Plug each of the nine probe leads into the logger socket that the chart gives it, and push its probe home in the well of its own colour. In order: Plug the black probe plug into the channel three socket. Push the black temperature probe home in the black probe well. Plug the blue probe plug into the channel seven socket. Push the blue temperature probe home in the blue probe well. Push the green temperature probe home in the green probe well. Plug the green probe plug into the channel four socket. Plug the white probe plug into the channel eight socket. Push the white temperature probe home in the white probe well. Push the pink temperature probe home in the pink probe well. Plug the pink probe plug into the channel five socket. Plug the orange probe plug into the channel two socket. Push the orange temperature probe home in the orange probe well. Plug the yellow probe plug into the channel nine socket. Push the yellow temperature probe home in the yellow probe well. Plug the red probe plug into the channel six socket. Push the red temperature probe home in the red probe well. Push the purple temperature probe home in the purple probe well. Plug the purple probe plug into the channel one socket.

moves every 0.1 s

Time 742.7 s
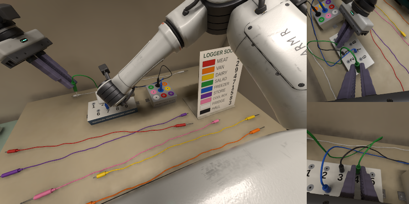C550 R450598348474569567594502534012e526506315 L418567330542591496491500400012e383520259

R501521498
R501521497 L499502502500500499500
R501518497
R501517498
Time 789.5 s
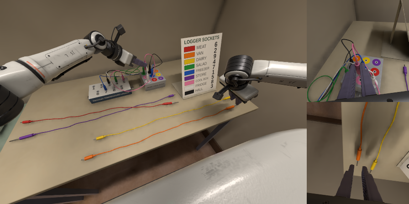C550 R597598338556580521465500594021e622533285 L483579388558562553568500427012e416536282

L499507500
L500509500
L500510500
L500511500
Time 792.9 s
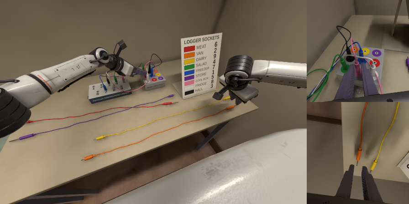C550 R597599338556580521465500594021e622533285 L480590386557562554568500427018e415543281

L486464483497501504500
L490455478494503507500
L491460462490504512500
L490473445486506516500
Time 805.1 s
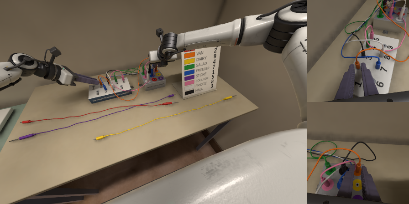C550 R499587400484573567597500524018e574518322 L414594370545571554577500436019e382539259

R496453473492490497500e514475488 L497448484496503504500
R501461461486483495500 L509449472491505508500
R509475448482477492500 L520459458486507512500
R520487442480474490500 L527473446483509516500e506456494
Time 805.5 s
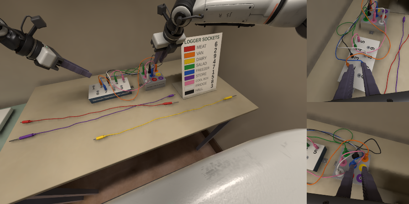C550 R500572385476584549589499545020e582509316 L418574359540581543573500431021e380522255

R531496441481474488500 L530487437481511519500e509460495
R541501443482474486500 L528497432480512521500e513464499
R549501447484474485500 L524501431480513523500e518467503
R557501453485475483500 L519502432481513525500e523469507
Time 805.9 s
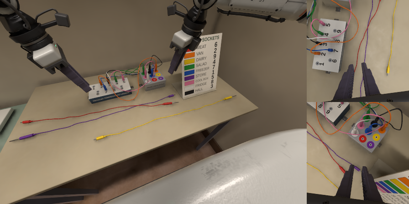C550 R520571358484598514561499579021e594510310 L430571327512599510558501419021e385506254

R562501460487476482500 L516501434481513527500e529471511
R566501468489476482500 L512502440482513528500e535475515
R570501474491477481500 L509506447484513528500e540480519
R573501483493477480500 L508519458486512526500
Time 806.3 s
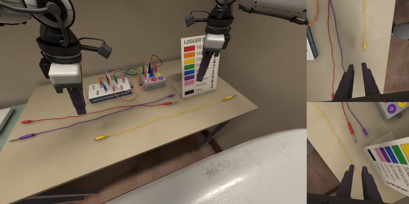C550 R549571345508600498530499595021e603512304 L435573302470595488542501409021e399494259

R574501491494477479500 L506534470489510522500
R574501499496477479500 L504545484493506513500
R573501507498477478500e517510485 L502549493497502505500
R571503515500476478500e517511484 L501544498
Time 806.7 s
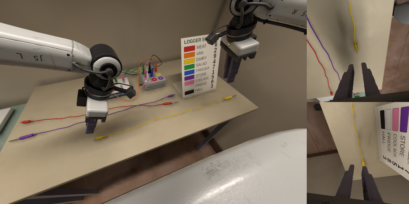C550 R576571345534594501499499600021e611516297 L436589296453587483535500406021e410500270

R566507521501477479500 L500534500
R555520523503480482500 L501519500
R541533521504484485500 L501506500
R524542514503490490500
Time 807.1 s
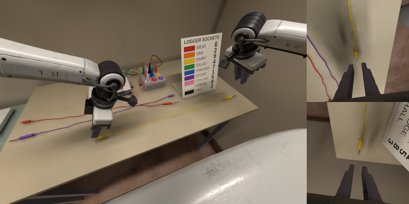C550 R601582355555581519468500595021e618525291 L436599296453587483535500406021e411505273

R510546507
R504542503
R501533501500499500500e500510502
R500518500e500508501
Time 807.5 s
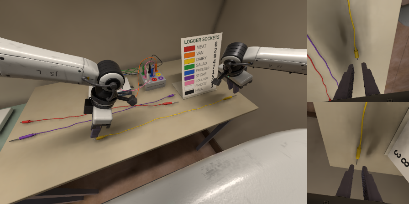C550 R602598356557580520466501594021e618529292 L436598296454587483535500406021e411504273

Re501503499
R500500500
hold
R500502499500500499500 L500502500500500501500
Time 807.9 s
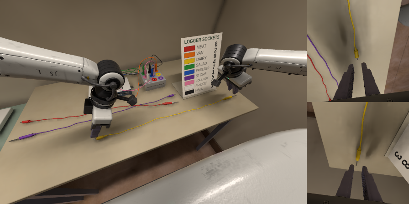C550 R602598356556580521466500594021e618529292 L436598296454587483535500406021e411504273

R499509498502500495500 L501509500498501505500
R498517498503500492500 L501517501497501509500
R498522498503500492500 L502522501497500510500
R499523498503501493500e489506515 L501523501498500508500
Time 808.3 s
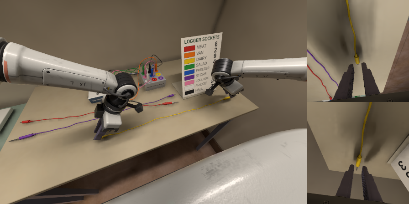C550 R602606355565572523466500594021e615530296 L437606296443580479534500406021e419510278

R499521499e493509510 L500520500
R499517500e497509505 L500517500
R500509500e499503501 L500510500500500500500
hold
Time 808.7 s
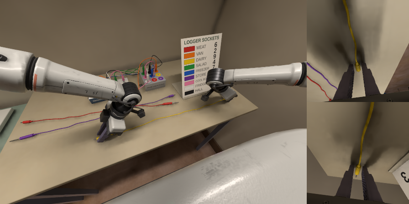C550 R602612355567571524467499594021e612533300 L437612296441578479534500406021e423515281

hold
hold
R500502500500500500479 L500502500500500499479
hold
hold
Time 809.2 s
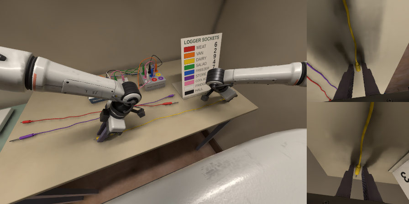C550 R602611355567570524467499594021e612533300 L437612296442578479534500406017e423515281

hold
hold
hold
hold
hold
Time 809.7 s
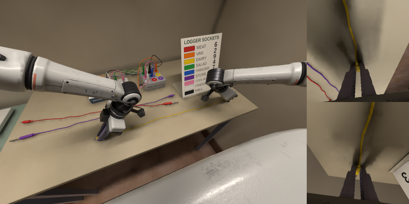C550 R602611355567570524467500594011e612533300 L437612297442578479534500406012e423515281

R487496497 L502488500500500499500
R472490492 L505472499501499497500
R461483486 L509454499502497496500e491469487
R456479483499500500500 L512444499502495494500e491465483
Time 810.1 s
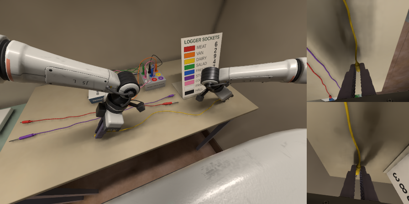C550 R591608351566571524466499594011e609531304 L439600296445581480536501407012e420507277

R455475482 L515439500502494493500
R456470482499501500500 L517439501503493491500
R463459484499502501500e476471514 L522440505506490487500
R471449485499503502500e479453505 L527445510508487484500
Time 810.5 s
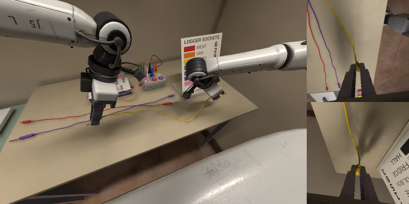C550 R573594344566571523467500594011e598524311 L447574297460590480546501411012e415494268

R481441487499504503500e488449494 L531459518511485481500
R489437487498506504500e494449484 L532475528515483479500
R487438483497511508500e495452480 L529488538517482479500
R479442477497516512500e493458480 L524497545518482479500
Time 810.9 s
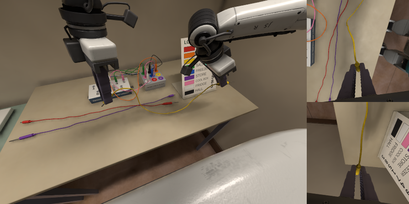C550 R565568337562577515476500597011e594502306 L460561309492599494567501425012e409491263

R466454474498521516500e491470486 L517500552520482480500
R455468474499525519500e489480493 L510501557522482482500
R448481481500526521500e488488499 L502501561523482484500
R443491490502527522500e490492501 L495501564524482485500
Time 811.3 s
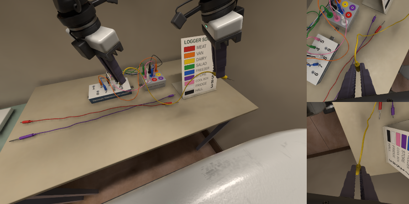C550 R547552327541591496511499599011e590492302 L465561333516595526585500447012e402494261

R441498500505527522500e490495503 L486502565525482487500
R441500510507527521500e491497504 L477505563526482489500
R442501521509527521500 L470511557525483491500
R445502531511527520500 L469520549522485493500
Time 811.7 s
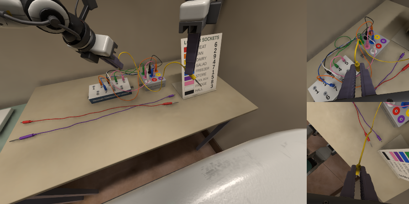C550 R522551330509600496550500587011e585490304 L456563359519576563596500471012e396498260

R450502541514526518500 L473532535517488496500
R456502548516526517500 L481542521512492498500
R464502555517527515500 L491547510
R472501560518527514500 L497547504502499500500e496534512
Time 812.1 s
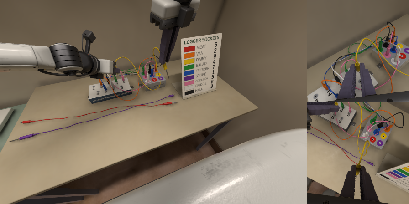C550 R505551346488598514577500564011e580490306 L447577370513562577599500483012e394509264

R481501564520527512500 L499541501e498528509
R491502566522527509500 L500532499e498523506
R499502567522526506500e482502508 L500517499e498513503
R505506564522526505500e480508513 Le499504501
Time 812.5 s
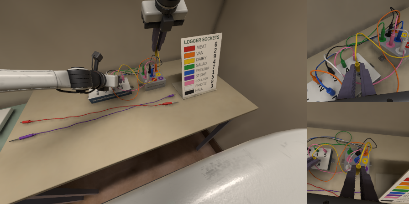C550 R498551377488585551597499524011e573489308 L447592370513562578599500484012e393519267

R511521554520523503500e483517517 L500501500
R512535540516517501500e487527521
R508546523510510500500e493531520
R504549510
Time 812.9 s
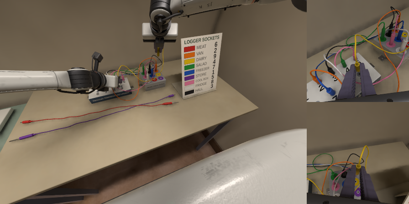C550 R501564394502572570600500497011e566499316 L447593370513562577599500484012e393519267

R502544503e500527513
R501534500500500500500e502525511
R501519500e501514506
R500506500
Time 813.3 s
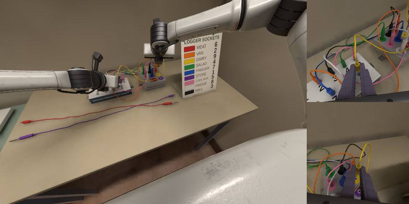C550 R502579395503571571600500496011e566508320 L447593370513562577599500484012e393519267

hold
hold
R502504500500500501500 L500503501501500500500
R503508500 L500507501501500499500
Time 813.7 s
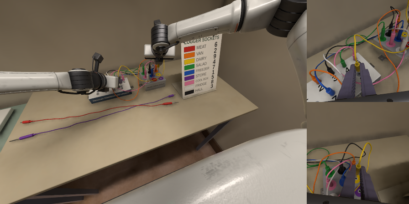C550 R502580395502571571600501497011e567508320 L447594370513561578599500484012e393520267

R502510500500500501500 L500509501
R500510500 L500508501
R500510500 L500508500
R500510500 L500508500
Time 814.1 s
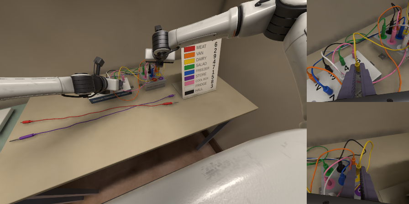C550 R503584395501571571600501496011e567510321 L447597371513561578599500483012e392524268

R500507500 L500507500
R500504500
hold
hold
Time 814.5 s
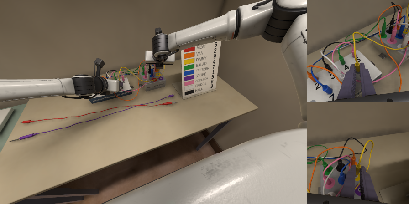C550 R503586395501571571600501497011e567511322 L447598371513561578599500484012e392525268

R500510501 L500512500e502503502
R500520501 L500519499
R500526500499500500500 L500520498
R499529499 L500522497
